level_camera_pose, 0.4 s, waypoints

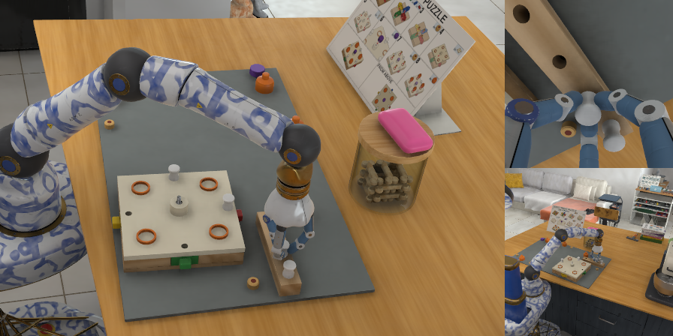R 156 1089 1071, 0 100 0, 63 0 -78, 14, tips 0 -16 146, 12 7 146, -12 7 146. Base. Camera 1152, 6 64 77, 100 -9 0
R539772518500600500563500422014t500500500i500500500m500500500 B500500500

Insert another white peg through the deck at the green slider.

R536762517500600500563500422000t500512494i485491491m515491491
